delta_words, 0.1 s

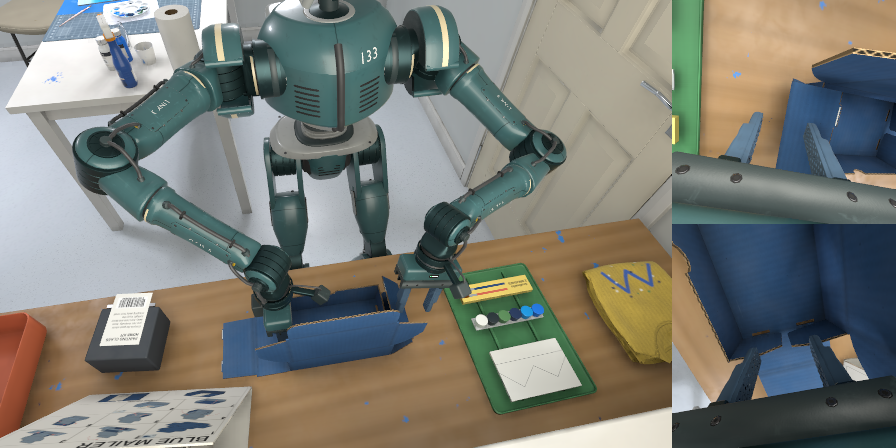R -106 761 336, 2 100 -3, 15 -3 -99, 58. L 158 735 368, -15 96 -25, -98 -18 -12, 49. Base. Camera 1576, 0 79 62, 100 0 0

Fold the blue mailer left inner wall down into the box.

R left 2 down 13 away 2 tipaway 1 open 2 L left 24 up 6 near 11 tipnear 7 ccw 2 tipright 7 open 11 B500500500
